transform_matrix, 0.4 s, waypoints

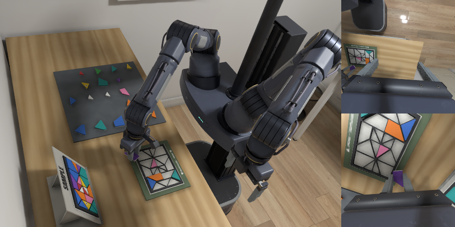R 514 135 49, 0 0 -100, 88 48 0, 25. L 330 462 273, 0 0 -100, 0 100 0, 110. Base. Camera 824 749 1000, -40 -57 -71, -89 42 16
right matrix: -0.481 0.876 -0.004 0.514 0.876 0.481 0.000 0.135 0.002 -0.003 -1.000 0.049; gripper: 0.025
left matrix: -1.000 0.000 -0.002 0.330 0.000 1.000 0.000 0.462 0.002 0.000 -1.000 0.273; gripper: 0.110
base: 0.000 0.000 0.000

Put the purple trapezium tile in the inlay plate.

right matrix: -0.010 1.000 -0.005 0.483 1.000 0.010 -0.005 0.201 -0.005 -0.005 -1.000 0.037; gripper: 0.016
left matrix: -1.000 0.000 -0.002 0.330 0.000 1.000 -0.001 0.462 0.002 -0.001 -1.000 0.272
base: 0.000 0.000 0.001
